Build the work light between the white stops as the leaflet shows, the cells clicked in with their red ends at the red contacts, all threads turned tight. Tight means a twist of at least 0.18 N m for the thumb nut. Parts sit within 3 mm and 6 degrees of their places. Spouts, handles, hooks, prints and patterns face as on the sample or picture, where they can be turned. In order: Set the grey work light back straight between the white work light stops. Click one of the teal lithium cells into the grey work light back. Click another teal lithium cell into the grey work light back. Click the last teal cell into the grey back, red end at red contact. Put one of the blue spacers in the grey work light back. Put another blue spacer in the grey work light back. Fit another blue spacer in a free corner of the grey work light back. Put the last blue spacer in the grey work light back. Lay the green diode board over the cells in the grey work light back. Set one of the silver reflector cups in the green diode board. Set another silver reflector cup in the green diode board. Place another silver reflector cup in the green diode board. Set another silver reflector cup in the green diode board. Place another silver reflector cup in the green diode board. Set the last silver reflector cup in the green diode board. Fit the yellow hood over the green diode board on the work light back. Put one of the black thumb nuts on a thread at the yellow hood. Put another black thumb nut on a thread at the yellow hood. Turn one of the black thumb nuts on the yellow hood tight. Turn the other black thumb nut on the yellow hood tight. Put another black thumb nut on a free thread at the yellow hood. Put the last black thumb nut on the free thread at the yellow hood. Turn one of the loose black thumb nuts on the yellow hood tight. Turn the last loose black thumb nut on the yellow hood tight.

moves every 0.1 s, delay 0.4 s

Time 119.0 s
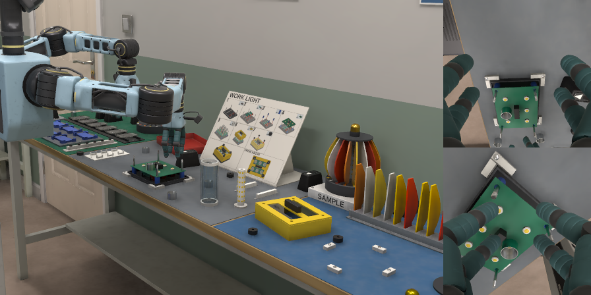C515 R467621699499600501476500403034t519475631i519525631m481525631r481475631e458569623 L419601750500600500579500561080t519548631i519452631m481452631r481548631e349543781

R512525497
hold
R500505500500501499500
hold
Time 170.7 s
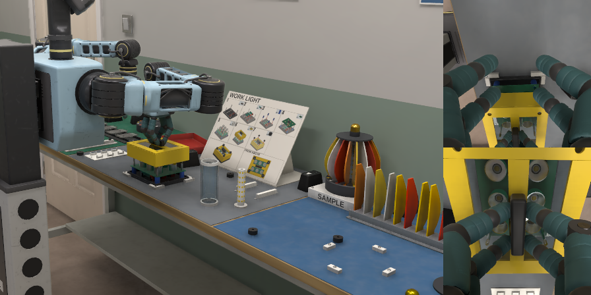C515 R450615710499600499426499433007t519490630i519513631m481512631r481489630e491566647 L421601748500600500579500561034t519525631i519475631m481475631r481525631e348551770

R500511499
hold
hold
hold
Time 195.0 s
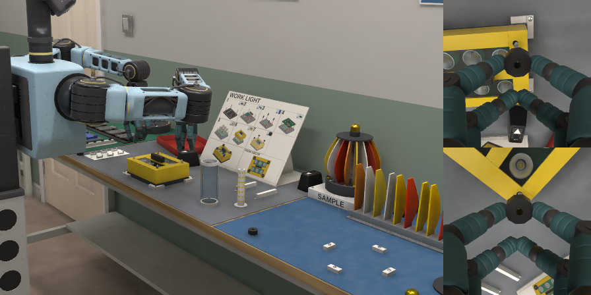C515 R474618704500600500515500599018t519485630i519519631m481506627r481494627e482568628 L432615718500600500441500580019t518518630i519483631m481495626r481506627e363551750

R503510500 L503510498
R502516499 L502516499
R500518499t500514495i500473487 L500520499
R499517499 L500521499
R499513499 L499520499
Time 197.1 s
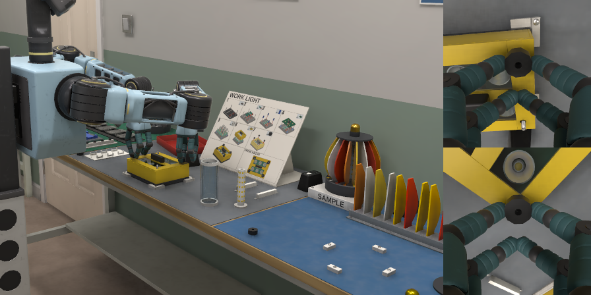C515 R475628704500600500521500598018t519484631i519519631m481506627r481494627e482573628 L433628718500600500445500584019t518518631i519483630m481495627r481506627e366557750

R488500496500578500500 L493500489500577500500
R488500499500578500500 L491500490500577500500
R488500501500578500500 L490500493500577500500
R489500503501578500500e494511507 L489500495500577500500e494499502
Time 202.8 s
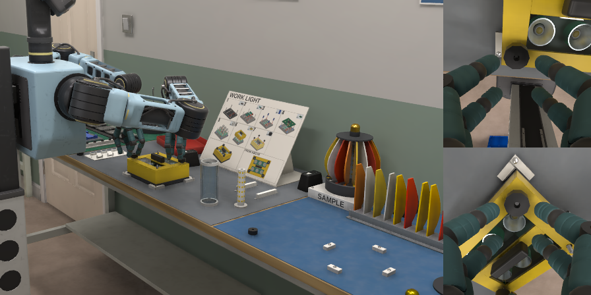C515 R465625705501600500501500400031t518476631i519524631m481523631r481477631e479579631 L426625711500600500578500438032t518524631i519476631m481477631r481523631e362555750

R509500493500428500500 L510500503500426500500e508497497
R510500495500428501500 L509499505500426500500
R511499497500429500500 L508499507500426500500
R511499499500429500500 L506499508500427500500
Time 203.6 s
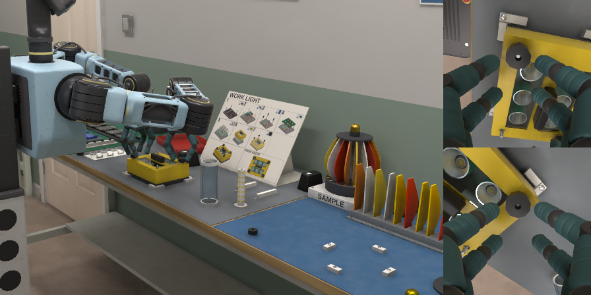C515 R470625700500600501600500505031t518476631i519524631m481523631r481477631e483575625 L433625712500600500555500584032t518524631i519476631m481477631r481523631e368554749

R505508508500432500500 L495508509501430500500
R503506506500451500500 L496506506500450500500
R502503503500472500500 L497503503500472500500
hold
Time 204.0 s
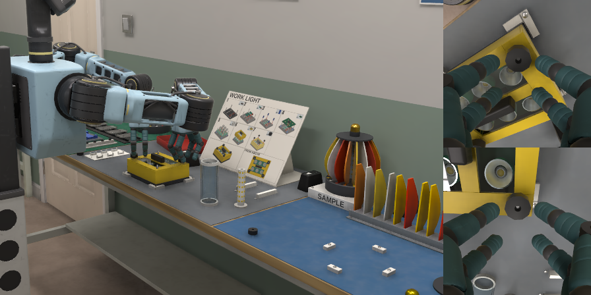C515 R473626702500600500565500576031t518476631i519524631m481523631r481477631e483573626 L434626716500600500475500597032t518524631i519476631m481477631r481523631e367554749

hold
R499499499
hold
Rt500505500i500495500m500495500r500505500 Lt500490500i500510500m500504500r500495500
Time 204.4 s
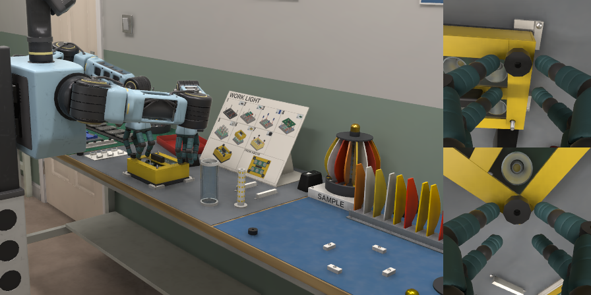C515 R475628704500600500518500598031t518476631i519524631m481523631r481477631e482573628 L433628718500600500429500571032t518524631i519476631m481477631r481523631e365554749

hold
Rt500506500i500495500m500495500r500505500 Lt500495500i500504500m500504500r500495500
R499500499t500506500i500495500m500495500r500505500 L500500499t500501499i500499500m500504500r500495500
R499500497501513500500t500501500i500499500m500499500r500501500 L501501498500513500500m500504500r500495500
R497501494501534500500t500505497i500492497m500493497r500507497 L503501494500535500500m500504501
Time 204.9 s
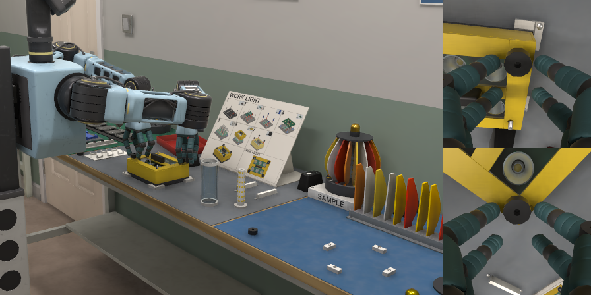C515 R475628704500600500516500599029t518477631i519523631m481522631r481478631e482573628 L433628718500600500428500570028t518522631i519478631m481478631r481523631e365554749

R495501492500554500500t500510495i500484494m500486494r500514494 L504500491500555500500t500497499i500505498m500502499r500497498
R494500491500565500500t500513494i500480491m500483492r500518492 L503500489501567500500t500491498i500513496m500509496r500491496
R492500491500570500500i500481492m500487494r500513494 L501499488500571500500t500487496i500519493m500515493r500484493e508499497
R490500492500571500500t501513496i500481492m500493497r500507497 L499499488500573500500t500486495i500520492m500515493r500485493
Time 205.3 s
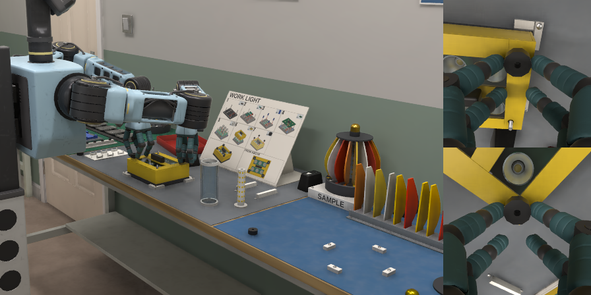C515 R474628704500600500519500598022t518482632i519519631m481517631r481483631e482573628 L433628718500600500430500572023t518520631i519480631m481483631r481516631e365554749

R489499494500572500500e499510498 L497499488500573500500
R488499496500572500500 L495499488500573499500r500492496
R488500499500572500500 L493499489500573499500m500508497
R488500501500572500500 L491500491500573500500
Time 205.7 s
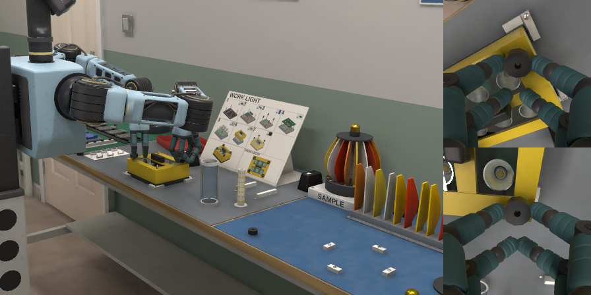C515 R473628702500600500575500566019t518483630i519518631m481506626r481494627e483574625 L434628715500600500490500600020t518518631i519482631m481491628r481507628e368555749

R489500503500572500500 L489500493500574500500e495500502
R490500505500572500500 L488499495500574500500e494500502
R491500507500572500500 L488499497500573500500e493499502
R493499508501572500500 L488499500500573500500e491501503
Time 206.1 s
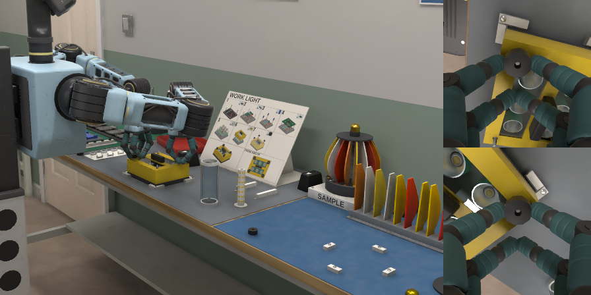C515 R469628700500600500600500491019t519483630i519518631m481506627r481494627e483577625 L433628712500600500566500575020t518518630i519482631m481493627r481505627e368555749

R495500509501572500500 L488500502500573500500e490500503
R497500510501572500500 L489500504500574500500
R499500510500571500500 L491500506500574500500
R501499510500571500500e489509513 L492499508500573500500
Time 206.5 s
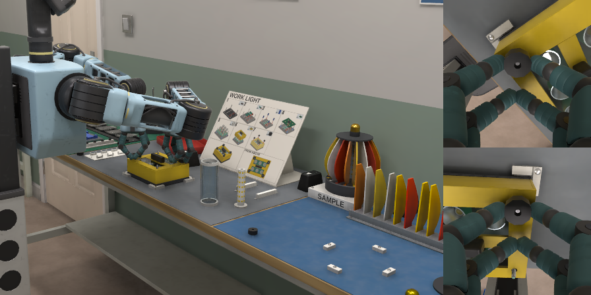C515 R466628702500600500562500421019t519483631i519518631m481506627r481494627e481579627 L429628710500600500600500501020t518518630i519482631m481493627r481505627e366555749

R503499509500572500500 L494499509500573500500
R505499508500572500500 L496499510500573500500e492501502
R507500506501572500500 L499500510500574500500e496499501
R508500504501572500500 L501500510500574500500
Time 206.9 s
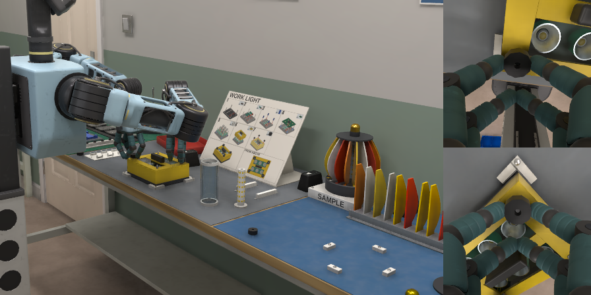C515 R466628706500600500486500401019t519483631i519518631m481506627r481494627e478581630 L426629712500600500568500427019t518518630i519482631m481493627r481505627e362555750

R509499502500572500500 L504500509500574500500
R510500500500572500500 L506499508500574500500
R510500498500572500500t499513495i501481492 L508499507500574499500
R509499496500572500500i501481492 L509499505500573499500e507500498
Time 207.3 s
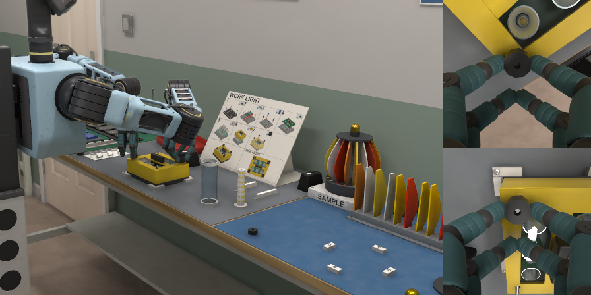C515 R468628709500600500418500442019t519483631i519518630m481506627r481494627e475584633 L425629715500600500493500400019t518518630i519482631m481493627r481505627e359555751

R508499494501572500500i501481492 L510500503500573499500e508499498
R507500492501572500500i501481492 L511500501501573500500e512500497
R505499493500560500500i501481493 L509499499501561500500e511499497
R503500495500538500500i501482493 L506499499500539500500e507499498
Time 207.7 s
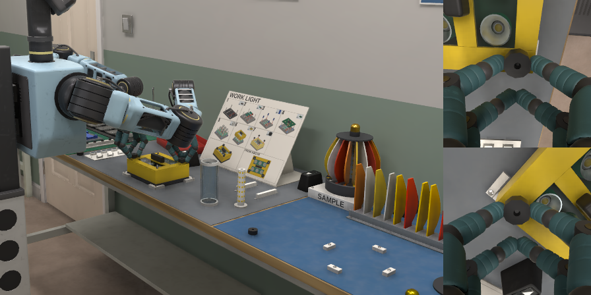C515 R471628709500600500402500519019t519483631i519518630m481506627r481494627e474585634 L427629719500600500421499438019t518518630i519482631m481493627r481505627e359556751

Ri501481493 L502499499500519500500e504501499
Ri501481492
R500499500500502500500i501481492 L500500500t500491497i500514495m500502499r500498499
Ri501482492 Lt500494499i500509498m500497501r500502502
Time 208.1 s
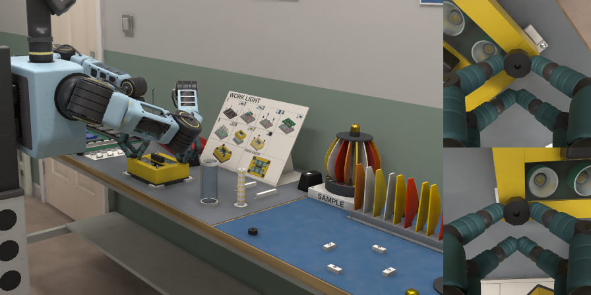C515 R474628707500600500444500583019t518482631i519517630m481506627r481494627e473589632 L430629719500600500401500513019t518518630i519482631m481493627r481505627e362556750

Ri501481492 Lr500502501
Ri501481492
Ri501481492
Rt500507498i501490497m500496499r500503499 Lt500497499i500505498
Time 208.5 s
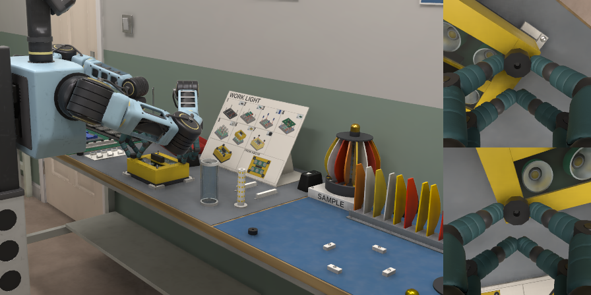C515 R474628707500600500458500591019t518482631i519517631m481506627r481494627e473590632 L431629719500600500404500529020t518518630i519482631m481493627r481505627e363556750

Rt499500500i500501500m500501500r500501500 Lt500500499i500500499m500501500
Rt500498500i500502500m500502500r500498500 Lt500502500i500498500m500498500r500502500
Rt500496500i500504500m500504500r500496500 Lt500504500i500496500m500496500r500504500
R498498501500488499500t501495500i500506500m500509502r500490502 L497497499500488500500t500506500i500494500m500491501r500511501
R495494503500467499500t501495500i500504500m500511503r500488503 L493494499501466500500i500496500m500490502r500512502
R493491504500447499500t500499500m500511503r500489503 L490490498501446500500t500501500i500498500m500491502r500511502
R491489505500435500500m500508502r500492502e502488506 L488489497501434500500m500493502r500507502e492494502
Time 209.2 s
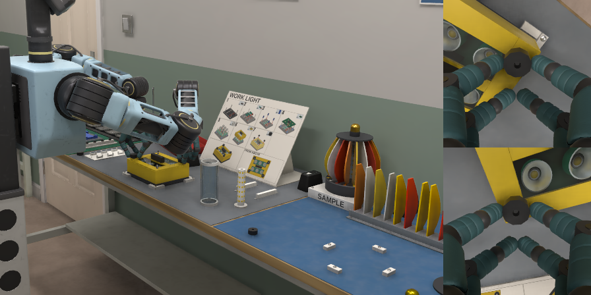C515 R474628707500600500458500591023t518480631i519519631m481508627r481493627e473589632 L431629720500600500404500529024t518520631i519480631m481490628r481508628e363556750

R490491504500430500500t500501500m500505501r500495501e501489506 L488491495500429499500i500501500e491494500
R489494503500429500500m500503501r500497501 L489495493500427499500r500503501e495495500
R489497501500428500500 L491497491500426500500e496498501
R488498499500428500500 L492499490500426500500e499498500
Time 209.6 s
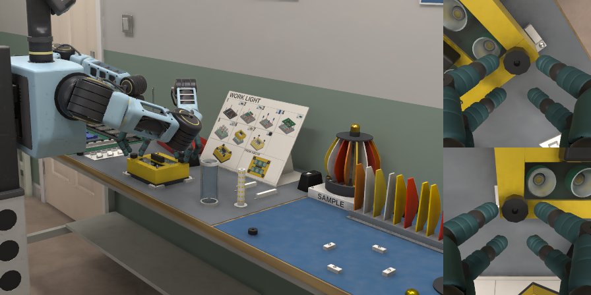C515 R473627708501600500427500569032t518476631i519523631m481519630r481481630e473587633 L429627719500600500400500491033t518525631i519476631m481480630r481520630e361555751

R489499496499428500500m500501500r500499500 L494499489500427500500e502497499
R490499494499429500500 L496499488500427500500
R491500492499429500500 L499499487500427500500
R492500490500429500500 L501500487500426500500
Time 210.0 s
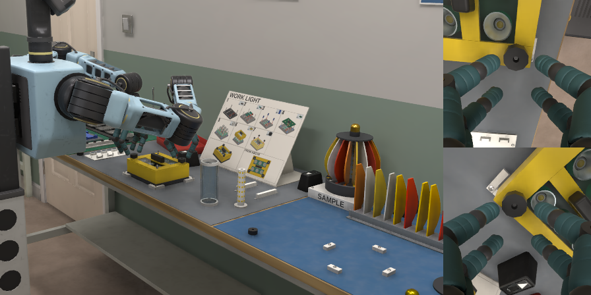C515 R469625710501600500400501495031t518476631i519523631m481523631r481477631e474584634 L425625718500600501439500421031t518524631i519477631m481477631r481523631e359554751

R494500489500428500500 L504500488500426499500
R496500488500428500500 L506500489500427499500e511498497
R498500488499428500500 L508499491500427499500e511497497
R500499488499429500500 L509499492500427500500e513496496
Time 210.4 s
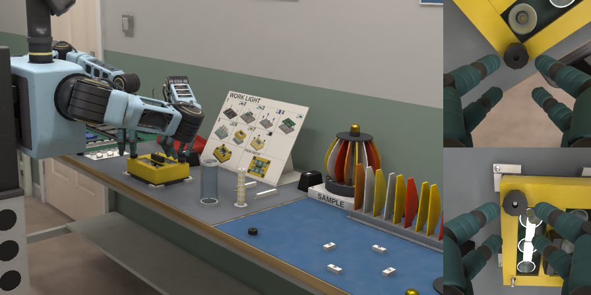C515 R466625708501600500434500425031t519476631i519523631m481523631r481477631e476582633 L425625714500600500517500401031t518524631i519477631m481477631r481523631e360553751

R503499488499429500500 L510499494500426500500
R505499488500429500500 L511500497500426500500
R507499490500428500500 L511500499500427500500
R508499492500428500500 L511500502500427500500
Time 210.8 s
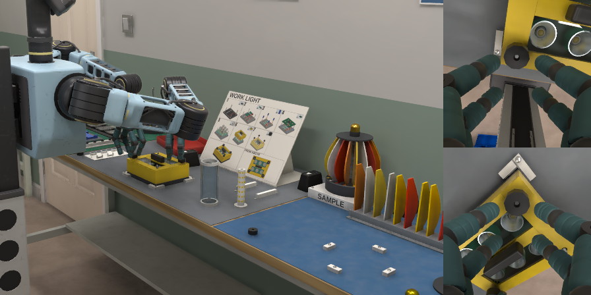C515 R465625705501600500510500400031t519476631i519523631m481523631r481477631e479580630 L427625711500600500584500446031t518524631i519477631m481477631r481523631e363553750

R509500494499428500500 L510499504500427500500e507497497
R510500495499428500500 L509499506501427499500e506495497
R511499498499429500500 L507499508501427499500
R511499500500429500500 L505499509501427499500
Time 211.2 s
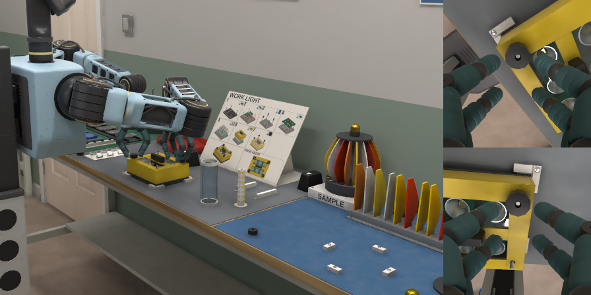C515 R467625701501600501579500438031t519476631i519523631m481523631r481477631e481577627 L430625710500600500597500526031t518524631i519477631m481477631r481523631e367552749

R510501503500428500500 L503501510500426500500
R509504505500428500500 L500504511500426500500
R508507507500428500500 L498507511500426500500e497499501
R507508508500428500500 L495509511500427499500
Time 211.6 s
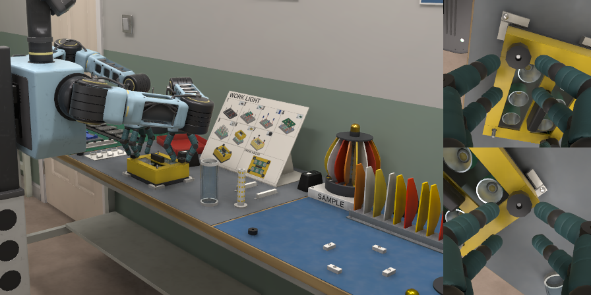C515 R470625700500600500599500515031t519476631i519523631m481523631r481477631e483575625 L433625713500600501547499588031t518524631i519477631m481477631r481523631e368551748

R504507507500440499500 L495508508500439499500
R502504504500462499500 L496505504500461500500
hold
L499500500500494500500
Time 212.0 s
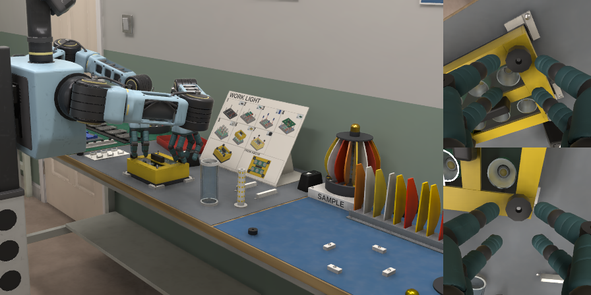C515 R473626702500600500557500582031t519476631i519523631m481523631r481477631e483573626 L433627716500600500466499594031t518524631i519477631m481477631r481523631e368551748

hold
hold
R500500500t500505500i500496500m500495500r500505500 L500498500t500494500i500505500m500505500r500495500
Lt500490500
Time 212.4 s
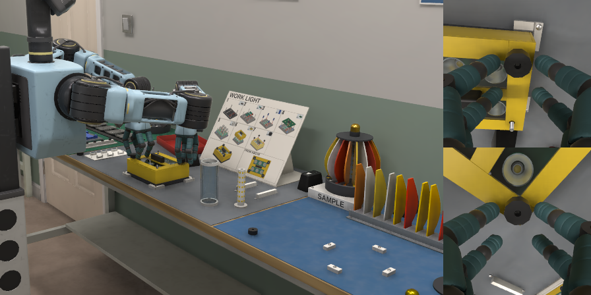C515 R474628704500600500518500598031t519476631i519523631m481523631r481477631e482573627 L432628718500600500429500570031t518524631i519477631m481477631r481523631e366551749

Rt500505500i500496500m500495500r500505500 Lt500495500i500505500m500505500r500495500
R500500499500504500500t500505500i500496500m500495500r500505500 L500500499500504500500t500501500i500505500m500505500r500495500
R498500496500522500500t500501500i500496500m500495500r500505500 L502500496500523500500i500501500m500505500r500495500
R497500493500544500500t500502499i500499500m500499500r500502500e501507495 L503500493500545500500t500495498i500505498m500504498r500496498
R495500491501560500500t500506498i500493498m500494498r500506498e502509493 L503500490500562500500t500489497i500512496m500510496r500490496
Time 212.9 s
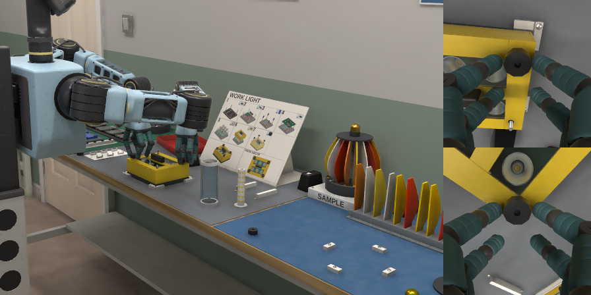C515 R474628704500600500518499598025t518480631i519521631m481520631r481480631e482573628 L432628718500600500429500570023t518519631i519480631m481480631r481520631e366551749

R493500491501568500500t500512496i500486495m500487495r500512495 L502500488500570500500t500485495i500519492m500515493r500484493
R491500492501571500500t500515494i500481492m500483492r500517492 L500500487500572500500t500486495i500520492m500514494r500486494
R489500494500572500500 L498500487500573500500m500508496
R488500496500572501500t500514495i500480492m500491496r500509496 L495500488500573500500r500494497e503501499
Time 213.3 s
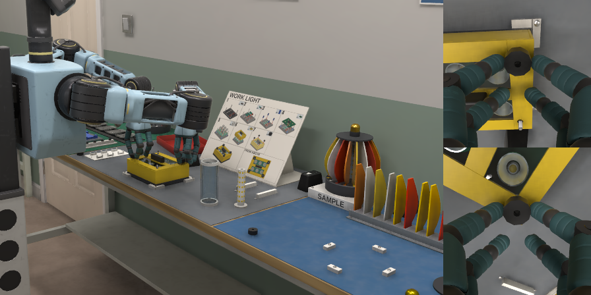C515 R474628703500600500537500593022t518481632i519519631m481516631r481485631e482573627 L433628718500600500445500583022t518520631i519481631m481485631r481515631e367552749

R488500498500571501500 L493500489500574500500e502500499
R488499500501571500500 L491500490500574500500e499499500
R488500502501571500500 L490499492500573500500e497500501
R489500504500572500500 L488499495500573500500e494500502
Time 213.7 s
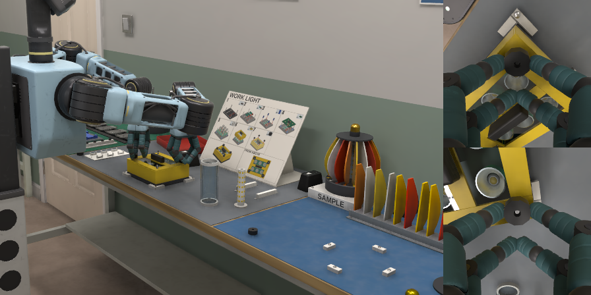C515 R472628701501600501592499540019t518483631i519518631m481506627r481494627e483576625 L434628714500600500521500598019t518518631i519482631m481494627r481506627e368553748

R490499506500572500500 L488499497500573500500
R492499508500572500500 L487500499500573500500
R493500509501571500500 L488500501500573500500
R496500510501571500500 L489500504500573500500
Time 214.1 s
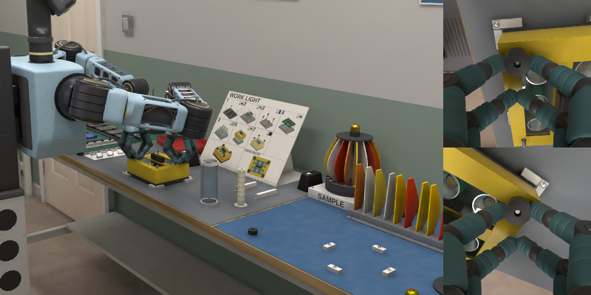C515 R468628701500600501592500462019t518483631i519518631m481506627r481494627e482578625 L432628711500600500587500550019t519517631i519482631m481494627r481506627e368553748

R498499510501571500500e490509511 L490500506500573500500e490501503
R500499510501572500500 L491500508500574500500e489500503
R502499510501572500500 L493499509501574500500e491500502
R504499509501572500500 L496499510501574500500e492500502
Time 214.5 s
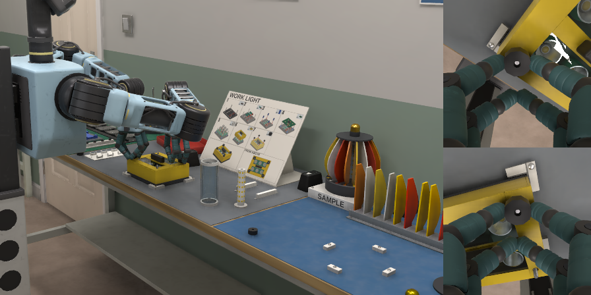C515 R466628704501600500536500407019t518483631i519518631m481506627r481494627e479580628 L428628711500600500595500470019t519517631i519482631m481494627r481506627e365553749

R506500508501571500500 L498499511500573500500e495502501
R507499506501571500500 L501500511500573501500e497501501
R509499504501571500500 L503500510500573501500
R509500502501572500500 L505500509500574500500
